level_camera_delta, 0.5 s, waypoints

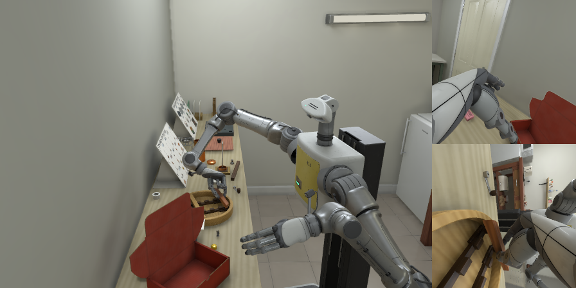R 9 883 1538, 26 71 -66, 94 -3 33, 7, tips 16 34 134, 17 65 135, 7 48 68, -11 47 60. L 104 640 872, -78 50 36, 55 28 79, 104, tips 9 10 133, 25 -112 135, 6 -113 135, -11 -113 131. Base. Camera 948, -1 37 93, 100 2 0

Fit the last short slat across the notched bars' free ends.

R500517501499499502493t501514495i502488496m500500500r500499500 L500500500 B500501500
